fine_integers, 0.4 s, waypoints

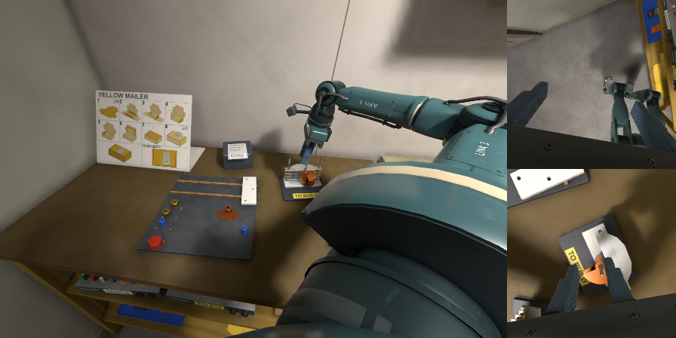R 330 -579 140, 16 10 -98, 56 -83 0, 33. L 402 421 359, 0 0 -100, 0 -100 0, 110. Base. Head -48 37. Camera 88 -65 500, 53 -59 -60, -74 -67 0
32972,-57926,14006,-29427,-8982,-2842,3300,40245,42055,35854,-31412,2,9,11000,0,0,0,-8383,6447

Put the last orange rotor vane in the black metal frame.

36867,-48586,12131,-31142,-1964,-3048,3300,40238,42051,35864,-31416,3,6,11000,2,5,4,-8379,6447
